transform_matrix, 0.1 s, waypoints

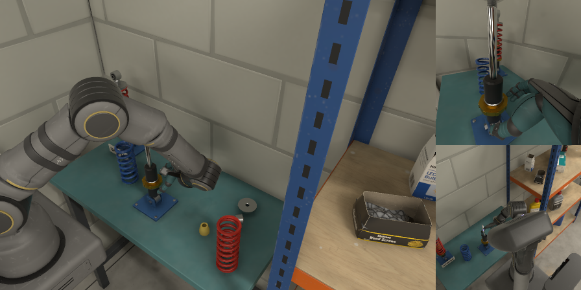R 421 -40 108, -37 53 -77, 81 58 1, 59, tips 13 5 104, 18 78 105, 3 76 105. Base. Camera -43 -564 785, 64 46 -62, 59 -81 1
matrix: -0.449 0.814 -0.369 0.421 0.620 0.581 0.527 -0.040 0.643 0.008 -0.765 0.108; gripper: 0.059; thumb: 0.013 0.005 0.104; index: 0.018 0.078 0.105; middle: 0.003 0.076 0.105
base: 0.000 0.000 0.000

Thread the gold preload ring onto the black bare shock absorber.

matrix: -0.452 0.815 -0.363 0.432 0.623 0.579 0.526 -0.011 0.639 0.011 -0.769 0.107; gripper: 0.057; index: 0.017 0.073 0.105; middle: 0.003 0.074 0.105
